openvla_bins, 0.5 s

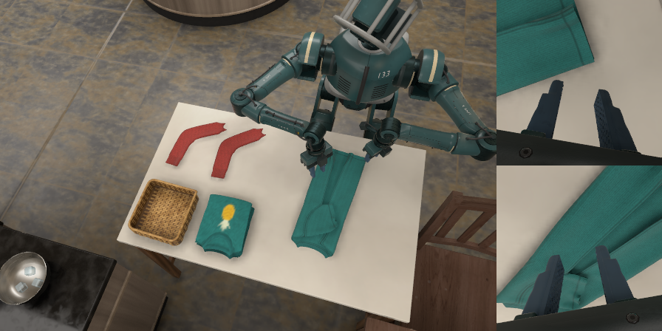R 263 22 1445, 18 63 76, 85 -48 20, 34. L 477 -36 1474, -1 43 90, 84 -49 24, 34. Base. Camera 1407, -8 -46 -88

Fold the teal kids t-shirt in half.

140 80 157 129 95 76 80 120 128 139 131 104 84 78 128 128 128
